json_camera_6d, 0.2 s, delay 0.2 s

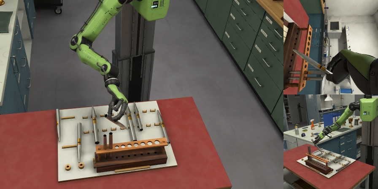R -124 99 1346, -37 91 -20, 83 22 -51, 10, tips 15 33 124, 24 59 125, 5 58 125, -10 36 63. Base. Camera 2167, 6 -73 -68
{"arm": {"position": [-0.124, 0.099, 1.346], "rotation": [0.422, 0.357, 0.833, 0.828, 0.222, -0.514], "gripper": 0.010, "thumb": [0.015, 0.033, 0.124], "index": [0.024, 0.059, 0.125], "middle": [0.005, 0.058, 0.125], "ring": [-0.010, 0.036, 0.063]}, "base": [0.000, 0.000, 0.000]}

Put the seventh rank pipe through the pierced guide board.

{"arm": {"position": [-0.108, 0.094, 1.316], "rotation": [0.198, 0.506, 0.840, 0.930, 0.174, -0.324], "gripper": 0.000, "thumb": [0.017, 0.053, 0.116], "index": [0.022, 0.049, 0.121], "middle": [0.005, 0.048, 0.120], "ring": [-0.010, 0.036, 0.063]}, "base": [0.000, 0.000, 0.000]}
